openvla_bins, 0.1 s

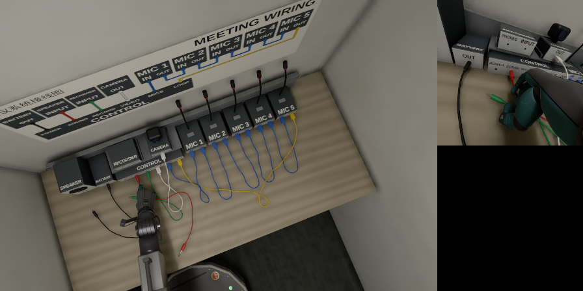R -343 229 1362, -34 15 93, 3 -98 18, 9, tips 17 28 104, 18 68 105, 6 36 87, -9 31 78, -18 32 70. Base. Camera 1404, 0 -18 -98

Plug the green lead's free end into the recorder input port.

126 129 129 128 128 128 23 128 128 128 128 128 128 128 128 128 128 128 128 128 128 128 128 128 128
